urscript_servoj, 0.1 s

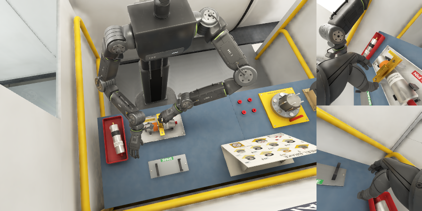R joints 0 26 -22 111 -15 -65 68, 502 -239 151, 31 5 -95, 83 -50 24, 65, tips 13 1 105, 17 79 106, 3 79 106, -10 79 102, -23 79 90. L joints 75 26 -119 111 29 -25 23, 370 -51 157, 24 -10 -97, 6 99 -9, 44, tips 13 -11 104, 20 -68 105, 5 -68 105, -8 -33 53, -18 -34 49. Torso joints 928. Base. Camera 665 -182 1197, -35 10 -93, 26 97 1
servoj([0.0061, 0.4622, -0.3780, 1.9362, -0.2604, -1.1398, 1.1846]) # right
rq_move(48) # right
set_thumb([0.013, 0.001, 0.105]) # right
set_index([0.017, 0.079, 0.106]) # right
set_middle([0.003, 0.079, 0.106]) # right
set_ring([-0.010, 0.079, 0.102]) # right
set_little([-0.023, 0.079, 0.090]) # right
servoj([1.3127, 0.4506, -2.0739, 1.9457, 0.5145, -0.4302, 0.4089]) # left
rq_move(115) # left
set_thumb([0.013, -0.011, 0.104]) # left
set_index([0.020, -0.068, 0.105]) # left
set_middle([0.005, -0.068, 0.105]) # left
set_ring([-0.008, -0.033, 0.053]) # left
set_little([-0.018, -0.034, 0.049]) # left
set_torso([0.928])
set_base([0.000, 0.000, 0.0000])

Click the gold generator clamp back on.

rq_move(47) # right
servoj([1.3580, 0.6350, -2.0984, 2.0612, 0.5204, -0.4104, 0.3991]) # left
rq_move(114) # left
set_thumb([0.013, -0.010, 0.104]) # left
set_middle([0.005, -0.069, 0.105]) # left
set_ring([-0.008, -0.033, 0.054]) # left
set_little([-0.017, -0.034, 0.049]) # left
set_base([0.000, 0.000, -0.0002])
